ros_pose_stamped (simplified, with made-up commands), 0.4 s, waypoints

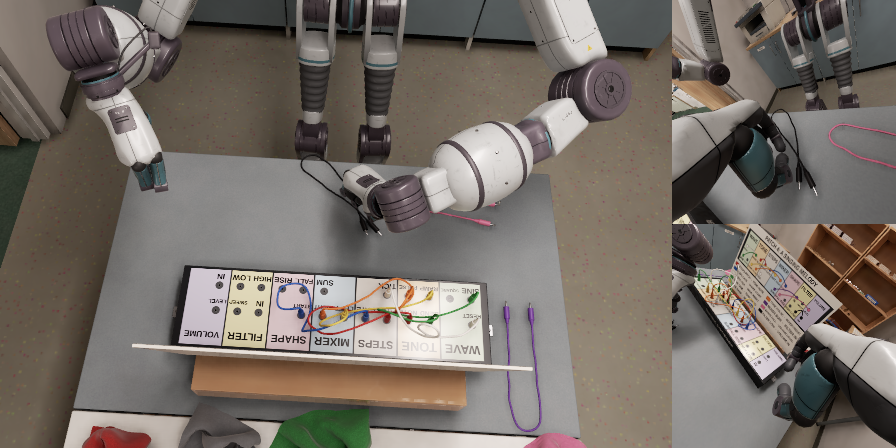R 552 -335 294, 1 -1 -100, 90 43 0, 12, tips 24 35 133, 26 81 135, 9 54 93. L 483 48 70, 0 -1 -100, 78 62 -1, 0, tips 24 -46 133, 27 -72 136, 9 -54 93. Base. Camera 1063 -10 1194, -43 0 -90, -5 100 3
right_pose: {position: {x: 0.5520, y: -0.3349, z: 0.2937}, orientation: {x: 0.533, y: 0.846, z: -0.001, w: 0.004}}
right_gripper: {position: 0.0121}
right_thumb: {thumb_x: 0.0242, thumb_y: 0.0351, thumb_z: 0.1334}
right_index: {index_x: 0.0261, index_y: 0.0810, index_z: 0.1353}
right_middle: {middle_x: 0.0088, middle_y: 0.0543, middle_z: 0.0927}
left_pose: {position: {x: 0.4829, y: 0.0482, z: 0.0698}, orientation: {x: 0.434, y: 0.901, z: -0.005, w: 0.004}}
left_gripper: {position: 0.0000}
left_thumb: {thumb_x: 0.0242, thumb_y: -0.0457, thumb_z: 0.1332}
left_index: {index_x: 0.0269, index_y: -0.0715, index_z: 0.1358}
left_middle: {middle_x: 0.0086, middle_y: -0.0544, middle_z: 0.0931}
base: {forward: 0.0000, left: 0.0000, turn_left: 0.000}

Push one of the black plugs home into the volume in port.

right_pose: {position: {x: 0.5522, y: -0.3350, z: 0.2935}, orientation: {x: 0.533, y: 0.846, z: 0.000, w: 0.004}}
right_gripper: {position: 0.0123}
right_thumb: {thumb_x: 0.0243, thumb_y: 0.0348, thumb_z: 0.1334}
right_middle: {middle_x: 0.0088, middle_y: 0.0542, middle_z: 0.0928}
left_pose: {position: {x: 0.5329, y: 0.0836, z: 0.0708}, orientation: {x: 0.501, y: 0.865, z: -0.001, w: 0.000}}
left_gripper: {position: 0.0003}
left_thumb: {thumb_x: 0.0239, thumb_y: -0.0460, thumb_z: 0.1337}
left_index: {index_x: 0.0264, index_y: -0.0717, index_z: 0.1358}
left_middle: {middle_x: 0.0086, middle_y: -0.0544, middle_z: 0.0934}
base: {forward: 0.0000, left: 0.0001, turn_left: 0.000}
